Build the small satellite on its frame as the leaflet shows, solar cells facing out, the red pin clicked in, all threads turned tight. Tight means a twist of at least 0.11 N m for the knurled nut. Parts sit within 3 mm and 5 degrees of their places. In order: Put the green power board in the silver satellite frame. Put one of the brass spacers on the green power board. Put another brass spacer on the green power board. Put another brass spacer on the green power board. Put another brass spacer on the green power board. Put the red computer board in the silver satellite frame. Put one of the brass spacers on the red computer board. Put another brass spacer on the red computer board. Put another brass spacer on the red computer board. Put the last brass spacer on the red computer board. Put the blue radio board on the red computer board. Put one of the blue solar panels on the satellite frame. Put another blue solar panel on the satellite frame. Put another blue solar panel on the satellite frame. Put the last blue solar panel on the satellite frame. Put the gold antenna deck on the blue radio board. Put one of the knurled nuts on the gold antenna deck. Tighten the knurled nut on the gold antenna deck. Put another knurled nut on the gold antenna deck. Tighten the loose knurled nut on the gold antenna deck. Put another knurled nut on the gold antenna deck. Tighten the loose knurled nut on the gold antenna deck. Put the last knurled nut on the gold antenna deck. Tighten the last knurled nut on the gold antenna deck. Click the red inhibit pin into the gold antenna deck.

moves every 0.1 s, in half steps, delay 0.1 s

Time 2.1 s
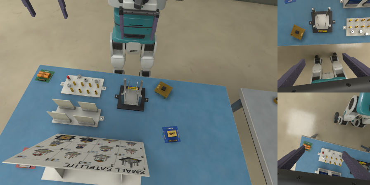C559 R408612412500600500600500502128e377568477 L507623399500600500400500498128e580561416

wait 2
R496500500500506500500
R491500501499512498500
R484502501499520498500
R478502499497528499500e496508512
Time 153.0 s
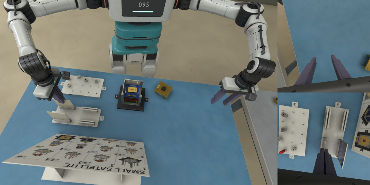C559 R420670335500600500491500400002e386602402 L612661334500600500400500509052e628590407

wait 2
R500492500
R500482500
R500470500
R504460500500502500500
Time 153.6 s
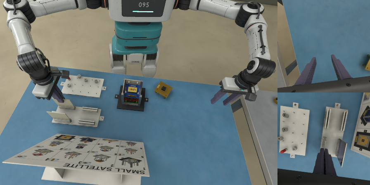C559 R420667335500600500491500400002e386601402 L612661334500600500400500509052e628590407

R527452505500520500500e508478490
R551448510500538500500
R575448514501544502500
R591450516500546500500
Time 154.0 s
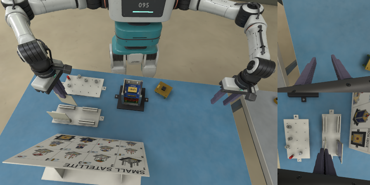C559 R430656337500600500469500405002e388597398 L612661334500600500400500509052e628590407

R597454519500544500500
R598458521502542499500
R600460520502542499500
R602462519499542498500
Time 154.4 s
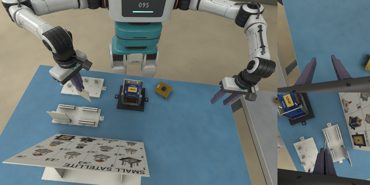C559 R452646341499600500440500420002e396592389 L612661334500600500400500509052e628590407

R602464519500540500500
R602466519500540500500e560466460
R602470519499542498500
R602470519499542498500
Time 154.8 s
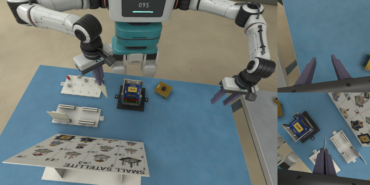C559 R474639345499600500419499442002e409586380 L612661334500600500400500509052e628590407

R604472519502542499500
R604476519502542499500
R605482521499544498500
R605488521499548498500
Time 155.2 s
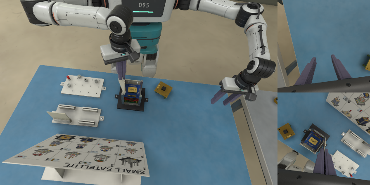C559 R497634349499600501404500471002e427580373 L612661334500600500400500509052e628590407

R602502519499550498500
R591518516500550500500
R557528511500538500500
R525532506499522498500
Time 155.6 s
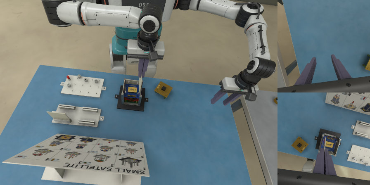C559 R515637353499600501400499504002e443578370 L612661334500600500400500509052e628590407

R506522501499510498500
hold
hold
hold
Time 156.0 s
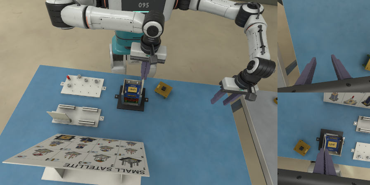C559 R516640353500600500400500509002e444580370 L612661334500600500400500509052e628590407

hold
R499504498
R499508498
R500510500
R500510500
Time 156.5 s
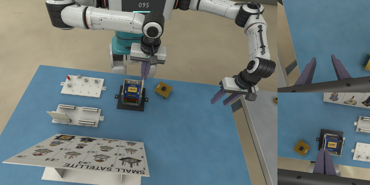C559 R516641353500600500400500509002e443580370 L612661334500600500400500509052e628590407

R500510500
R500510500
R501510502
R500508500
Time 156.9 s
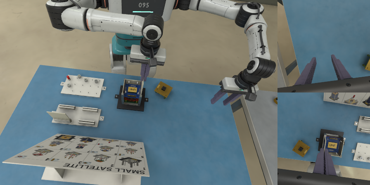C559 R516643353500600500400500509002e443581370 L612661334500600500400500509052e628590407

R500504500
hold
R500500500
hold
R500502500
R500516500
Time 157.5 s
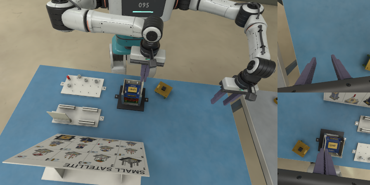C559 R516644353500600500400500509002e443582369 L612661334500600500400500509052e628590407

R500534500
R500552500
R500564500
R500564500
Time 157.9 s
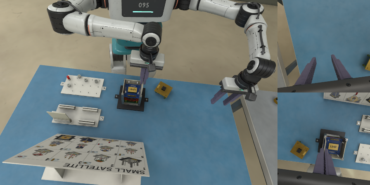C559 R516653353500600500400500509002e443587368 L612661334500600500400500509052e628590407

R500556500
R500546500
R500536500
R500526500
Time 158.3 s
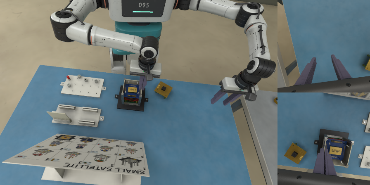C559 R516664353500600500400500509002e443592367 L612661334500600500400500509052e628590407

R500518500
Re500496500
hold
R500500500
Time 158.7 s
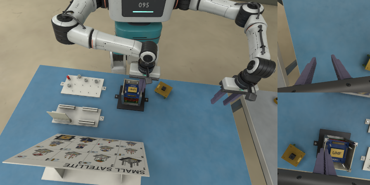C559 R516667353500600500400500509002e443592367 L612661334500600500400500509052e628590407

hold
R500500500500500500510
R500500500500500500508
hold
hold
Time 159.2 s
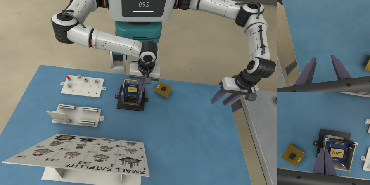C559 R516667353500600500400500509008e443592367 L612661334500600500400500509052e628590407

hold
hold
hold
hold
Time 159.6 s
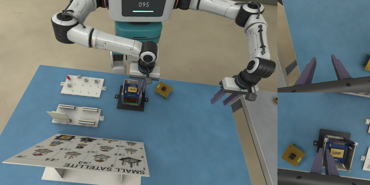C559 R516667353500600500400500509010e443592367 L612661334500600500400500509052e628590407

R500494500
R500484500
R500472500
R496464498500504500500
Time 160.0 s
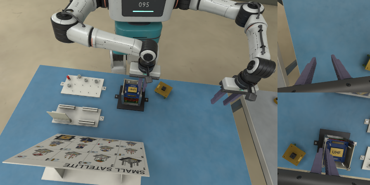C559 R516664353500600500400500509010e443591368 L612661334500600500400500509052e628590407

R472460489500520500500
R445460480500538500510
R421468472500546500500
R406480467500546500500
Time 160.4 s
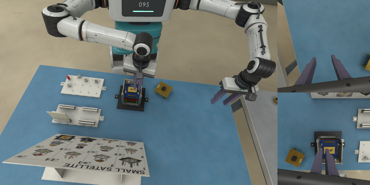C559 R505656349500600500405500532010e433587370 L612661334500600500400500509052e628590407

R398488462500544500500
R398492462501542502500
R398494462501542502500
R398496462500540500500
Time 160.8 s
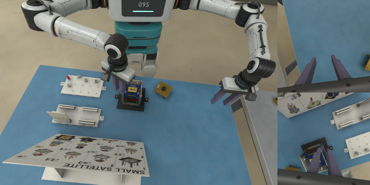C559 R483654341500600500421500561020e417587376 L612661334500600500400500509052e628590407

R398500462500540500500
R398502462501540502500
R398504462501538502500e457502529
R398504462498538501500e460500530
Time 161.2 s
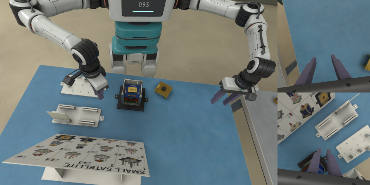C559 R461654333500600501442500582020e405588383 L612661334500600500400500509052e628590407

R398506462498540501500
R399508464501540502500
R399510464501542502500
R401512463498542501500
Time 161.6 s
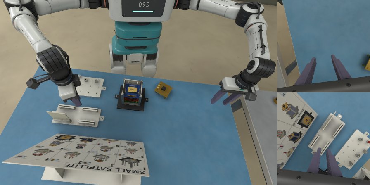C559 R439656325501600501470499595020e398590388 L612661334500600500400500509052e628590408

R404516464498544501500
R410520467499546503500
R437520476499538503500
R465518486498528501500
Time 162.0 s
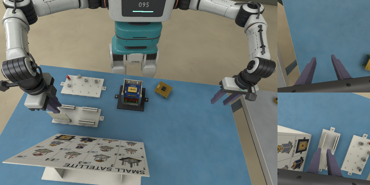C559 R420660318500600501502499600020e397593389 L612661334500600500400500509052e628590407

R486510492498516501500
hold
hold
hold
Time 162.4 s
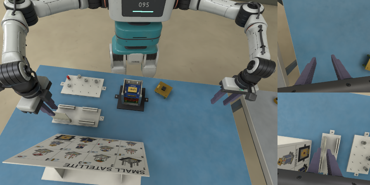C559 R418661317500600500509500600020e397593389 L612661334500600500400500509052e628590407

hold
R501514502
R501528502
R498536501
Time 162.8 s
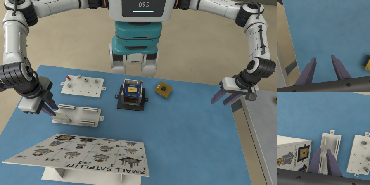C559 R419664317500600500509500600020e396594389 L612661334500600500400500509052e628590407

R498534501
R500528500500498500500
R500518500
R500510500
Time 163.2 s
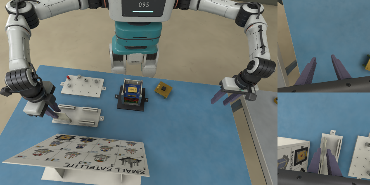C559 R419670317500600500508500600020e396597389 L612661334500600500400500509052e628590407

hold
hold
R500498500500500500480
hold
hold
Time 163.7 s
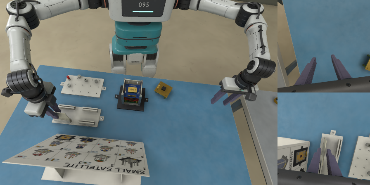C559 R419670317500600500508500600020e396597389 L612661334500600500400500509052e628590407

hold
hold
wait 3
R500492500
R500482500
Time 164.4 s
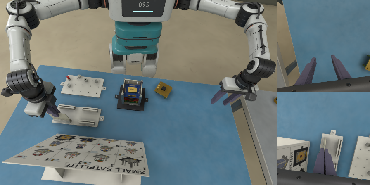C559 R419670317500600500508500600002e396597389 L612661334500600500400500509052e628590407

R500470500
R503462501500496500500e501480502
R512460504500476500500
R524466508500452500500
